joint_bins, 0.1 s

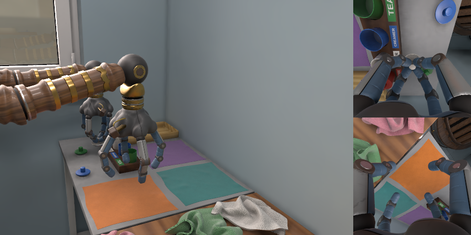R joints -17 11 0 91 0 -102 -81, 602 -79 939, 0 0 -100, -14 99 0, 110, tips 0 -65 179, 65 0 178, 0 65 178, -64 0 179. L joints 5 1 9 94 0 -95 39, 537 353 871, 0 0 -100, -60 -80 0, 12, tips 0 17 175, 15 0 175, 0 -15 174, -16 0 175. Torso joints 629. Base. Camera 447 -871 1341, 32 90 -30, 95 -33 3

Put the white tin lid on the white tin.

128 128 128 128 128 128 128 144 128 128 128 128 128 128 128 128 128 128 128 128 128 131 128 127 127 126 127 0 128 128 128 128 128 128 128 128 128 128 128 128 128 128 128 128
